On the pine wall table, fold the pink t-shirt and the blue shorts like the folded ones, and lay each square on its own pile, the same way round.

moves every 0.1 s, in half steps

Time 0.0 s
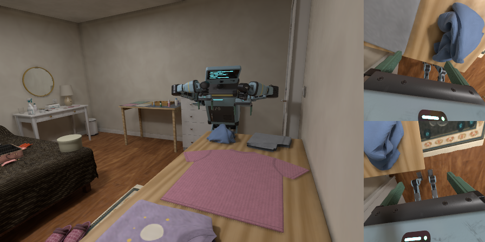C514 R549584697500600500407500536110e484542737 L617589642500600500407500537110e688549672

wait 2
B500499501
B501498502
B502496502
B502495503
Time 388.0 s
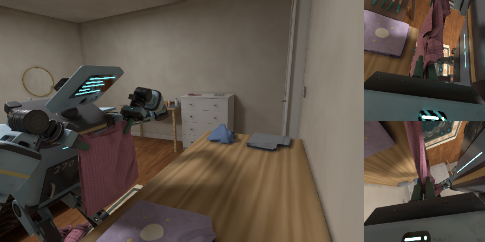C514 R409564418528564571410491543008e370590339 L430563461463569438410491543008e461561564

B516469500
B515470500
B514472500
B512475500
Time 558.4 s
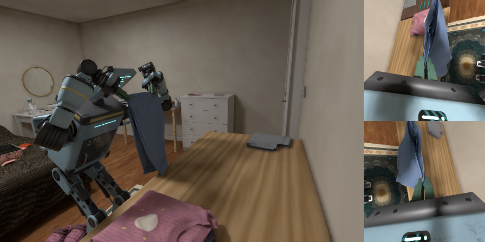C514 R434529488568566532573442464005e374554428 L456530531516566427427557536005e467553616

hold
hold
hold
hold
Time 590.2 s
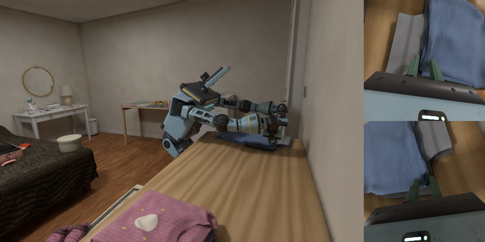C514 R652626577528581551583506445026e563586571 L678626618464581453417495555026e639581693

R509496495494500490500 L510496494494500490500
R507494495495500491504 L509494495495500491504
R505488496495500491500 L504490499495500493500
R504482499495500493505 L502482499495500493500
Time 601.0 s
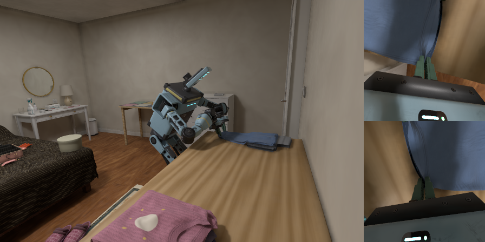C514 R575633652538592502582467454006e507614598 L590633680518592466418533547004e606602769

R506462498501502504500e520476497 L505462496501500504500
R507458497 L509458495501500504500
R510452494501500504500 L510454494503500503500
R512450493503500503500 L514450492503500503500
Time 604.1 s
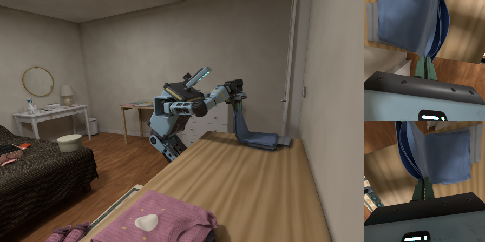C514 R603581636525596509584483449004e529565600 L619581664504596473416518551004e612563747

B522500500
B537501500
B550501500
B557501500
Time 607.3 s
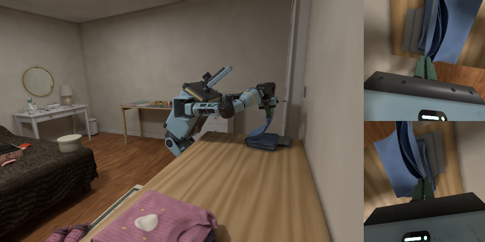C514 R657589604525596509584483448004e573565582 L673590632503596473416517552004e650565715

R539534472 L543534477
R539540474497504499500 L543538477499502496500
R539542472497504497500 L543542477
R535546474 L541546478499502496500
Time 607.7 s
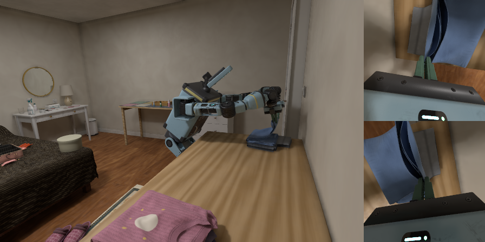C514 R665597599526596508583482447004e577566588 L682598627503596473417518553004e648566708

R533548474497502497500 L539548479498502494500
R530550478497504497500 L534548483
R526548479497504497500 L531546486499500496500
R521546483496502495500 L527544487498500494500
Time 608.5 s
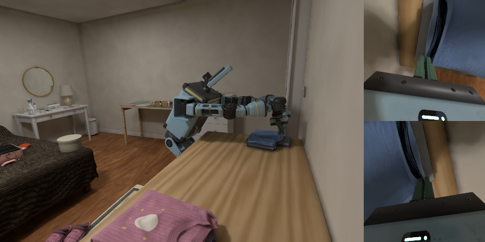C514 R675617593531595505581476446004e582571599 L693617620508595469419524554004e644573699

R507526491497500497500 L509526496499500496500
R503516492 L506514500
hold
L503500503
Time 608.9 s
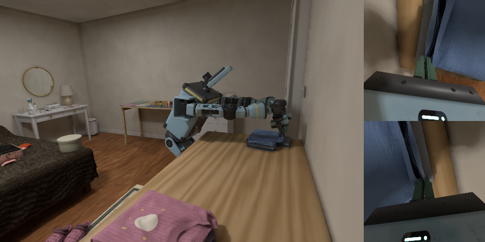C514 R676620592533594504581474447004e582572600 L694621619509594468420526554004e643575699

hold
hold
R500504496 L504502500
R504506494497502499500 L506504500499498498500
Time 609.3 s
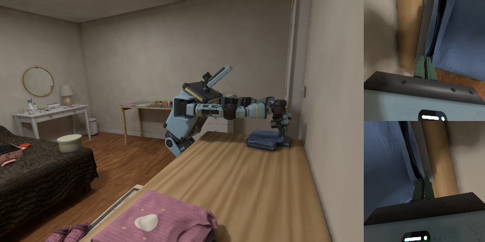C514 R677620592533594504581474447004e582572600 L694621619509594468420526554004e643575698

R506508493497502497500 L508506499499498496500
R509510495 L510508498499500496500
R510512494498500494500 L510510498499500496500
R510510494496500495500 L510512498498500494500
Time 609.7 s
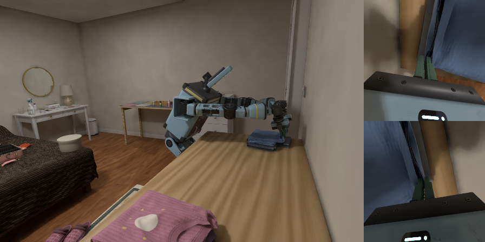C514 R678622591535594502580472447004e583573602 L695623618511594467420529553004e643576697

R510510492496500495500 L509512496498500494500
R509508495 L511508496
R506510493497502497500 L507506495499500496500
R507506495497502497500 L506506498
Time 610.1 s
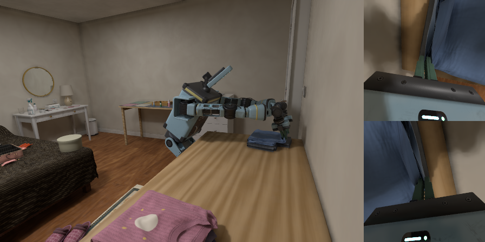C514 R680624591537593500579469447004e584573605 L697625617514593466421532553004e642577697

R505504496 L504504499
hold
hold
hold
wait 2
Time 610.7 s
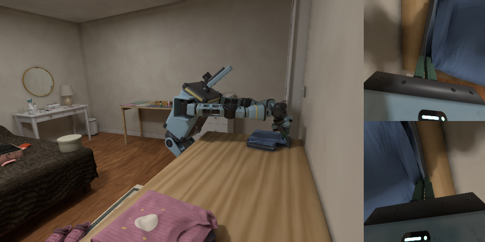C514 R680625590538593500578468447004e584572607 L697625617515593465422532553004e642577696

R501500497499500498510 L502500499497500499504
R503500497499500496507 L504500499497500497507
R505502496499500496500 L506500498
R506500500499500496506 L505498496499500496506
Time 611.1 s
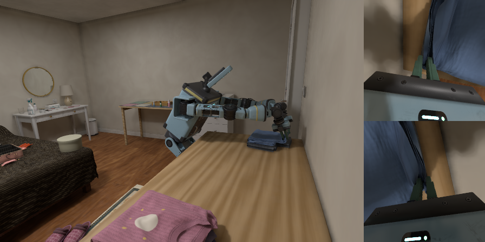C514 R681625589539592499578466448011e583574604 L698625616516592464422534553011e642577697

R506498500497500497500 L505498496
R506498498497500497509 L505500496499500496505
R507498495499500496500 L505498496497500497500
R506498493499500496500 L507498495497500497500
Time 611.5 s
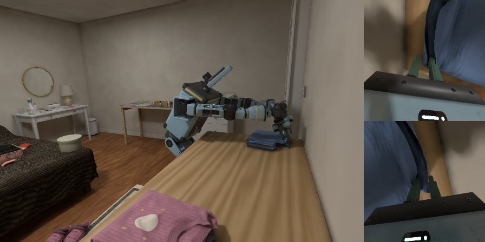C514 R682625589542591497577463448022e583574604 L699625615518591463423537552022e642577697

R509498496496500495500 L509498495496500495500
R511498496495500493500 L510498492495500491500
R512500493495500491500 L512500493495500491500
R514500491495500491500 L512500493495500491500
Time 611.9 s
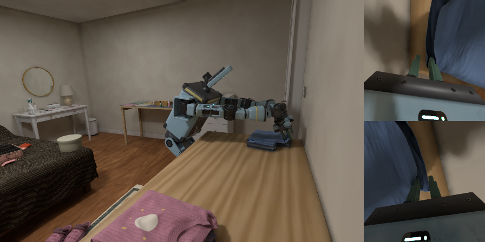C514 R684624588546589494575458449022e583575603 L702625614523589459425542550022e643578698

R512500491495498491500 L512500493495500493500
R510498494495498491500 L512500493495500493503
R507498495495500493500 L508498493495500493503
R506496498496502495503 L503496497495500493500
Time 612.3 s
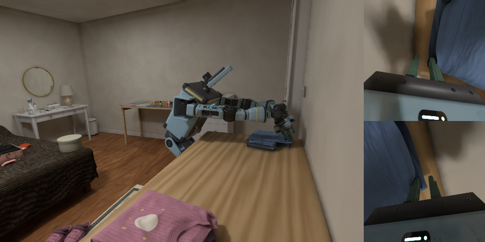C514 R687624586551586491573451451022e582577600 L704625612527586456427548549025e643579699

R502490499 L503490501
R501484502 L500484500
R500476500 L499474498
R500470500 L500468500
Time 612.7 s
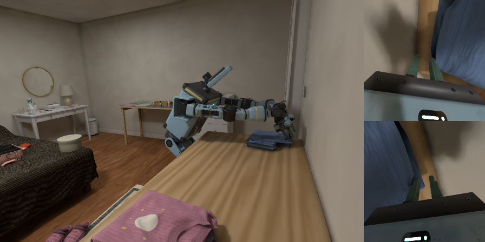C514 R687621586552585490572450452025e581575599 L704621612529585455428550548025e644578700

R500464500 L501464502
R500464500 L500466500
R500476500 L500476500
R499492498
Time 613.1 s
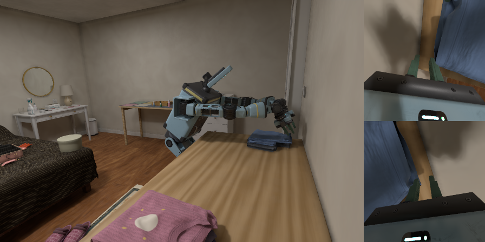C514 R687614586552585490572450452025e581572599 L704614613529585455428550548025e644575700

hold
hold
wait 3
L497500499
hold
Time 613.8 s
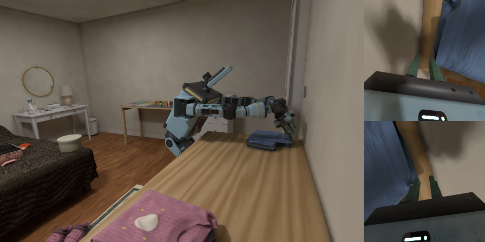C514 R687614586552585490572450452025e582572599 L704614612529585455428550548025e644575700

hold
hold
R493488503501500502503 L494490507503500501504
R482476505501500504508 L485476512503498503508
R474464504502500506500 L480464516504498505500
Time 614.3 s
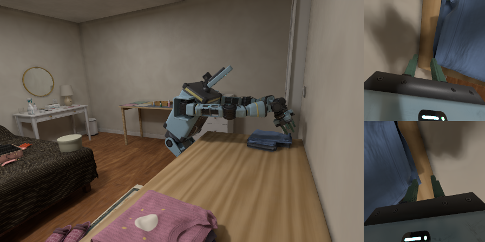C514 R685612586551586490573451451033e580571596 L702612614528586457427549548033e645574702

R469460508503498507505 L475462518507498506505
R463458510505498509500 L471458524507498506500
R459458511506500510506 L467458526507498506506
R453456512504500511500 L464456529507496508500
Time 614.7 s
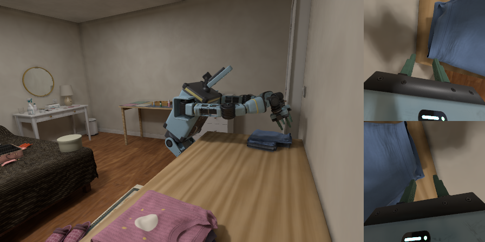C514 R677603588545589493576457450044e576568588 L696603619526589461425543549044e648570707

R448458516504500511503 L458458531508496510503
R444464515505500513500 L456462536511498511500
R442466516506500515504 L452466538511498511504
R439468519506500517500 L450468538511498513500
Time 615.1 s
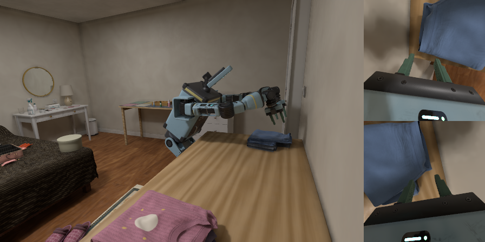C514 R666594591537593496579466449051e572565581 L687595626520593468421534550051e649566713

R435470521506500517500 L449468541513498512503
R435474521506500515500 L447472542513498512500
R435476521506500515505 L447476542511498511500
R437480520506500515500 L450478538511498511500
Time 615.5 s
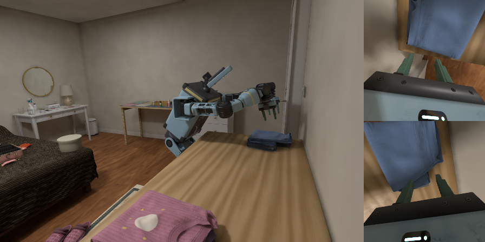C514 R651588596527596499582477448056e568563575 L676588635513596476418523552054e651563718

R440484521506500515500 L452482538511498511504
R445488519505500513500 L455486534508500510500e504482522
R451490517504500511503e479484480 L461490532508500510500e501474525
R456494515504500509500e478472481 L466492528507498508500e503472525
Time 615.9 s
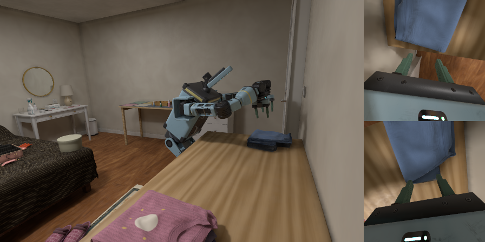C514 R639585600518598503584486448059e564562571 L666585643506598483416514552058e651559723

R464496512503500507500e478474483 L470494522507498506500e502476523
R479502506 L483500513e498486511
hold
R500500500 L500502500
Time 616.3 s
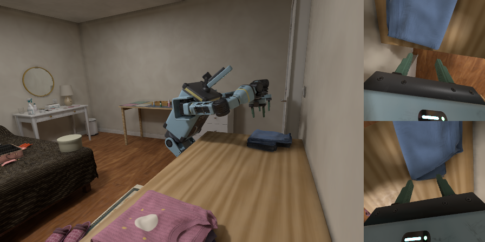C514 R634585601515599504584489447059e561559569 L662584646504599486415511552058e651556726

hold
hold
hold
R501500502
hold
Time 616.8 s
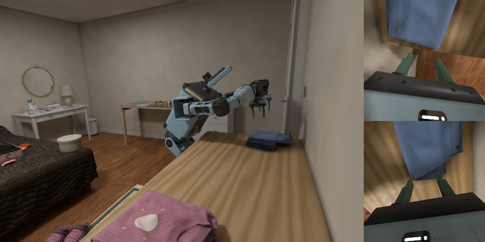C514 R634584601515599504584489448059e561559569 L662584646504599486415510552058e651556726

hold
hold
B497500500
B490500500
L498498501 B480500500
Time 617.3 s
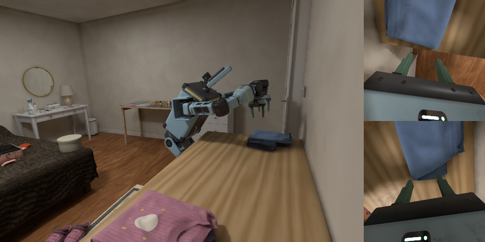C514 R633585602514599504585490448059e559559570 L660585647503599486415510552058e650556727

B469500500
B459500500
B450500500
B443500501
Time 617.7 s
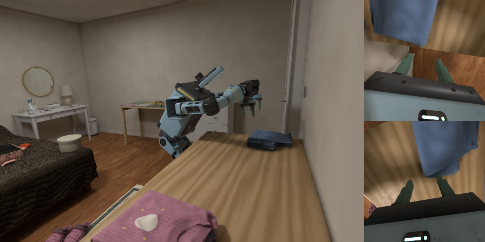C514 R616585612514599504585490448059e545559579 L644585657503599486415510552058e636556735

B438500501
B435500500
B433500500
B433500500
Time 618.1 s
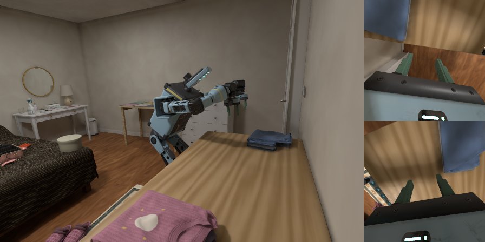C514 R592584627515599504585490448059e522559593 L620584672504599486415510552058e612556750

B434500501
B437500500
B442500500
B449500500
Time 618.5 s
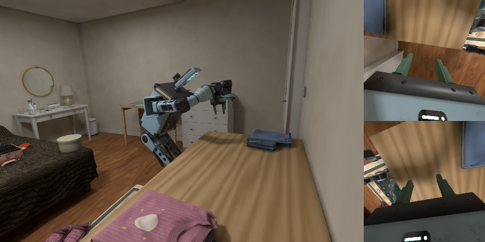C514 R569584642515599504585489448059e498559607 L597584686504599486415511552058e588556764

B457500501
B467500500
B477500500
B487500500
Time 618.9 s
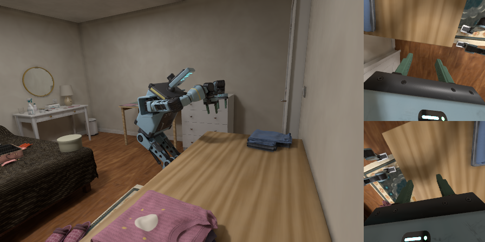C514 R558584648515599504585489448059e485559615 L585584693504599486415511552058e575556772

hold
hold
hold
hold
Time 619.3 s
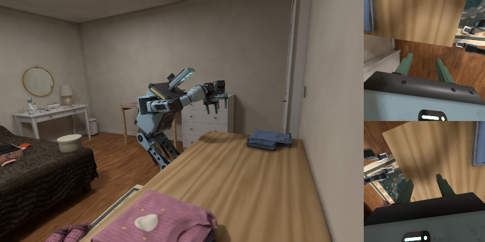C514 R558585648515599504585490448059e485559616 L586585693504599486415510552058e575556773

hold
hold
hold
hold
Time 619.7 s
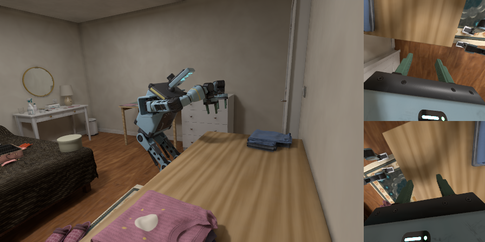C514 R558584648515599504585489448059e485559616 L586584693504599486415510552058e574556773

hold
hold
hold
hold
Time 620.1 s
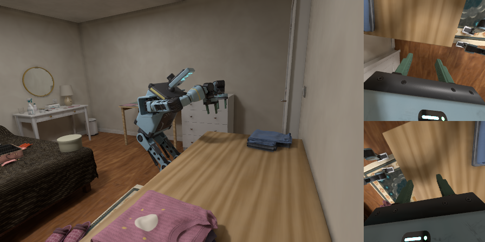C514 R558584648515599504585489448059e484559616 L585584693504599486415510552058e574556773

done
